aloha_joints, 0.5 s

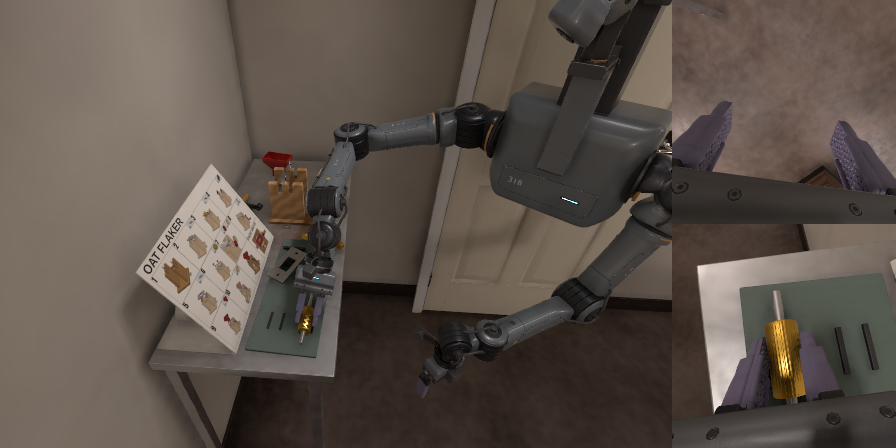R joints 75 54 -82 87 -48 -14 -104, 664 -292 886, 56 22 -80, 57 -80 18, 31. L joints 14 -9 -25 76 -23 -90 122, 460 -9 655, 2 -4 -100, -95 30 -3, 94. Torso joints 353. Base. Camera 1025 130 1623, -58 -52 -63, -67 74 0
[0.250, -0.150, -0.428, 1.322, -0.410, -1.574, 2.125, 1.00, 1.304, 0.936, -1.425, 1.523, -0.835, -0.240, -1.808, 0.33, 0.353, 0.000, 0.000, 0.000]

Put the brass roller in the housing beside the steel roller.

[0.252, -0.151, -0.428, 1.318, -0.409, -1.573, 2.125, 1.00, 1.354, 0.947, -1.399, 1.543, -0.910, -0.230, -1.777, 0.19, 0.353, 0.000, 0.000, 0.000]
